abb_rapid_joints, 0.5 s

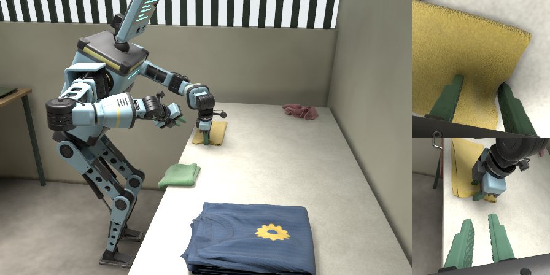R joints 120 89 -96 125 124 -38 -89, 450 -275 979, 39 74 -55, 81 0 58, 20. L joints 100 -16 -75 49 58 -100 60, 542 -91 817, 2 16 -99, -1 -99 -16, 45. Torso joints 384. Base. Camera 722 -1649 1540, -11 90 -41, 99 12 0
T_ROB_R: MoveAbsJ [120.4,89.2,-96.0,125.0,124.2,-38.5,-89.1], vmax, fine, tool0;
T_ROB_R: g_MoveTo 19.8;
T_ROB_L: MoveAbsJ [100.1,-15.7,-75.0,48.8,57.7,-100.0,60.1], vmax, fine, tool0;
T_ROB_L: g_MoveTo 45.4;
Set_torso [383.7];
Set_base [0.0,0.0,0.0];

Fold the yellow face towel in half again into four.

T_ROB_R: MoveAbsJ [120.4,89.1,-95.9,124.9,124.2,-38.5,-89.1], vmax, fine, tool0;
T_ROB_L: MoveAbsJ [100.4,-16.1,-75.8,47.8,57.3,-101.3,59.6], vmax, fine, tool0;
T_ROB_L: g_MoveTo 38.1;
Set_base [0.0,0.1,0.0];
